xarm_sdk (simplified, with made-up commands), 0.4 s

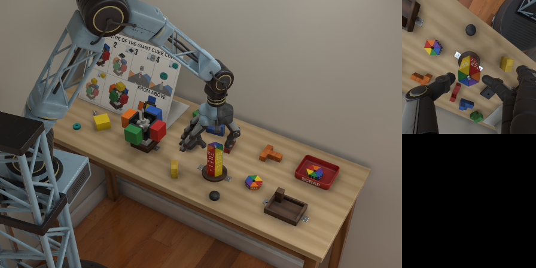R 434 -455 145, 0 0 -100, -31 95 0, 60, tips 0 -43 176, 30 108 169, 0 40 178, -30 108 170. Camera -988 -895 1475, 71 25 -66, 33 -94 0
arm.set_servo_cartesian([434.4, -454.8, 145.0, -179.9, -0.1, -162.2])
arm.set_gripper_position(334)
arm.move_thumb(0.0, -43.0, 176.0)
arm.move_index(30.3, 108.2, 169.4)
arm.move_middle(0.0, 40.2, 178.3)
arm.move_ring(-30.3, 107.9, 169.6)

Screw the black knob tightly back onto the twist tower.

arm.set_servo_cartesian([377.8, -472.7, 153.0, -179.8, 0.1, -161.0])
arm.set_gripper_position(392)
arm.move_thumb(0.0, -48.3, 176.0)
arm.move_index(30.3, 124.3, 157.8)
arm.move_middle(0.0, 45.5, 178.3)
arm.move_ring(-30.3, 123.7, 157.7)
